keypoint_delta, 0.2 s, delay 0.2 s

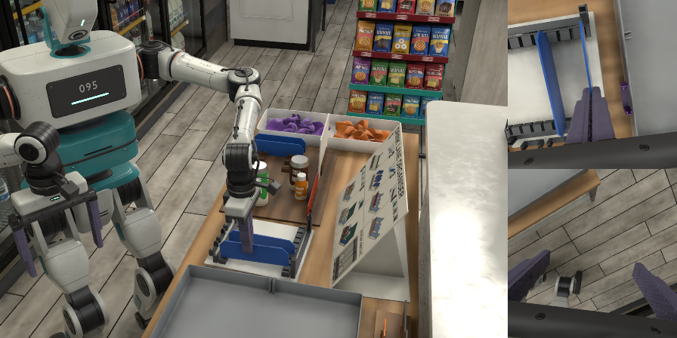R -386 730 845, 0 100 0, -78 0 -62, 128. L -23 890 1054, 7 100 -2, -29 1 -96, 2. Base. Camera 968, 0 53 85, 100 1 0

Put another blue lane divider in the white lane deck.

R500500500 L500510500499499505496499496 B500500500
